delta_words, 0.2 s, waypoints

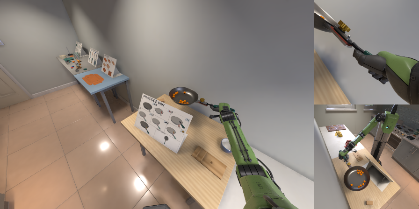R 472 565 559, 31 86 40, 28 -49 83, 0, tips 78 74 75, 19 43 64, 5 40 64, -10 36 57. Base. Head -6 41. Camera 754, 0 66 75, 100 0 0

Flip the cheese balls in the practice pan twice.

R left 1 down 7 away 3 tipaway 1t493512488i501501499m500500499r500502497 B500500500
